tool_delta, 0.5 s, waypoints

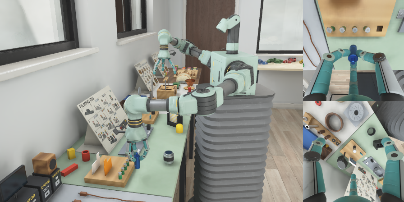R 81 352 1807, 0 100 0, 6 0 -100, 142, tips 0 -82 147, 71 41 147, -71 41 147. L -77 573 1012, 1 100 0, -30 0 96, 18, tips 0 16 146, 15 -9 146, -16 -9 146. Base. Camera 670, -1 30 95, 100 2 0

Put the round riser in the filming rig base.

R500500500i500500500 L500500394500500500485t500476486i469517477m530517478
